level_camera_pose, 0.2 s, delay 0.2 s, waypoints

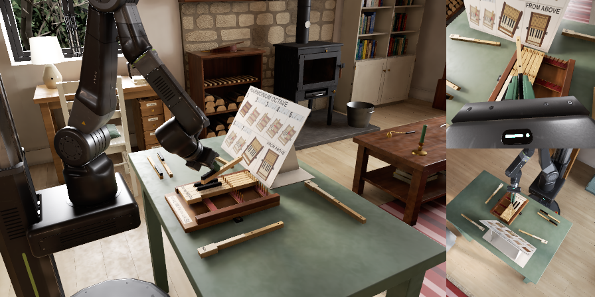R -42 463 948, 44 70 56, 79 -1 -61, 10. Base. Camera 581, -1 39 92, 100 3 0
R489616487544570556579499439010 B500500500

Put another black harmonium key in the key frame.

R493619480562570534549500413000 B500501500
